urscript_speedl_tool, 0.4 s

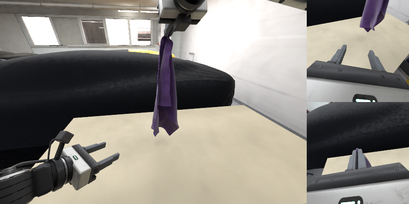R 51 -36 432, -19 43 88, 98 0 21, 4. L -157 330 248, 50 44 75, 82 4 -57, 65. Base. Head -12 29. Camera 738, 0 48 88, 100 0 0

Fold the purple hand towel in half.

speedl(in_tool([0.053, -0.061, 0.048, -0.07, 0.01, 0.03]), a=5) # right
rq_move(247) # right
speedl(in_tool([0.018, 0.101, 0.049, 0.17, 0.43, -0.13]), a=5) # left
rq_move(95) # left
set_base([0.000, 0.000, 0.000])
set_head([0.00, 0.00])
